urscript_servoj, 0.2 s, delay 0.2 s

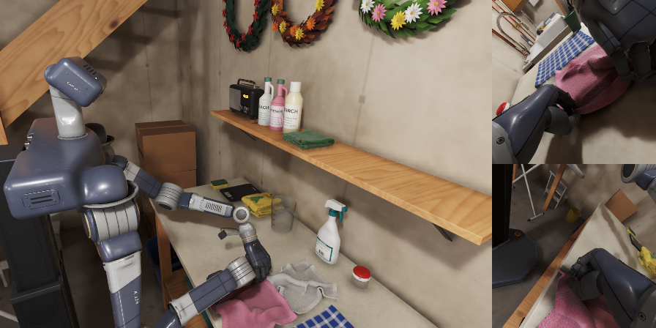R joints 81 29 -87 95 67 -91 -84, 353 -184 14, 0 2 -100, -9 100 2, 0, tips 16 45 121, 22 59 125, 4 59 125, -12 55 121, -28 57 109. L joints -13 54 -49 38 70 -57 -58, 520 -159 16, 1 -3 -100, -5 100 -3, 0, tips 17 -45 121, 21 -61 125, 4 -59 125, -12 -55 122, -28 -58 109. Torso joints 667. Base. Camera 59 -837 794, 48 80 -37, 86 -50 3
servoj([1.4082, 0.5039, -1.5233, 1.6532, 1.1646, -1.5947, -1.4587]) # right
rq_move(255) # right
set_thumb([0.016, 0.045, 0.121]) # right
set_index([0.022, 0.059, 0.125]) # right
set_middle([0.004, 0.059, 0.125]) # right
set_ring([-0.012, 0.055, 0.121]) # right
set_little([-0.028, 0.057, 0.109]) # right
servoj([-0.2354, 0.9348, -0.8598, 0.6606, 1.2290, -0.9867, -1.0144]) # left
rq_move(255) # left
set_thumb([0.017, -0.045, 0.121]) # left
set_index([0.021, -0.061, 0.125]) # left
set_middle([0.004, -0.059, 0.125]) # left
set_ring([-0.012, -0.055, 0.122]) # left
set_little([-0.028, -0.058, 0.109]) # left
set_torso([0.667])
set_base([0.000, 0.000, 0.0000])

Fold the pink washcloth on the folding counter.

servoj([1.4051, 0.5059, -1.5099, 1.6745, 1.1668, -1.6060, -1.4253]) # right
set_thumb([0.019, 0.068, 0.108]) # right
set_index([0.020, 0.042, 0.118]) # right
set_middle([0.005, 0.049, 0.121]) # right
set_ring([-0.012, 0.054, 0.121]) # right
set_little([-0.028, 0.056, 0.109]) # right
servoj([-0.2312, 0.9452, -0.8620, 0.6755, 1.2199, -1.0055, -0.9930]) # left
set_thumb([0.019, -0.068, 0.109]) # left
set_index([0.020, -0.043, 0.118]) # left
set_middle([0.004, -0.050, 0.121]) # left
set_little([-0.028, -0.057, 0.109]) # left
set_base([0.000, 0.000, -0.0004])
